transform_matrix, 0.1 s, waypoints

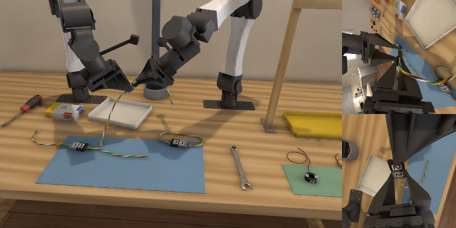R 274 -44 167, -11 44 -89, 93 36 7, 31. L 264 -10 185, 15 -77 -62, -17 60 -78, 9. Camera 979 134 502, -85 -6 -52, -7 100 1
right matrix: -0.353 0.929 -0.107 0.274 0.821 0.363 0.440 -0.044 0.448 0.068 -0.892 0.167; gripper: 0.031
left matrix: -0.974 -0.169 0.152 0.264 -0.224 0.602 -0.766 -0.010 0.038 -0.780 -0.625 0.185; gripper: 0.009

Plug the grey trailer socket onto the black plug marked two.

right matrix: -0.353 0.929 -0.107 0.274 0.821 0.363 0.440 -0.043 0.448 0.068 -0.892 0.167; gripper: 0.026
left matrix: -0.971 -0.168 0.172 0.264 -0.238 0.577 -0.781 -0.010 0.032 -0.799 -0.600 0.183; gripper: 0.004
